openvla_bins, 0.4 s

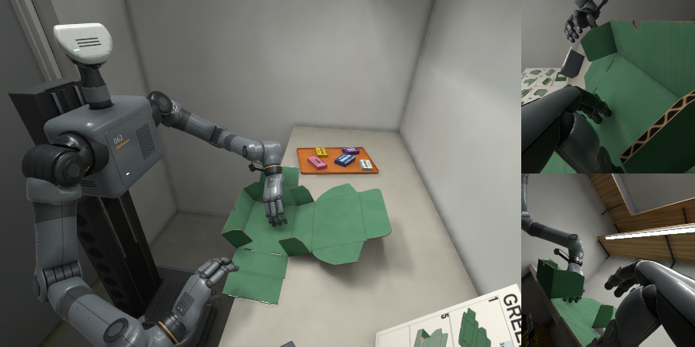R -100 268 667, 59 8 80, 25 -96 -9, 80, tips 17 -2 123, 28 95 125, 6 95 125, -17 95 121. L 62 141 930, 36 86 37, 24 -47 85, 82, tips 14 4 123, 28 -94 125, 6 -94 125, -17 -95 121. Base. Camera 1483, -3 -85 -53

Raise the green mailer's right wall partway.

139 115 146 125 128 130 212 128 128 128 128 128 128 128 128 128 128 128 128 128 128 128 128 128 128 177 128 128 128 128 128 128 128 128 128 128 128 128 128 128 128
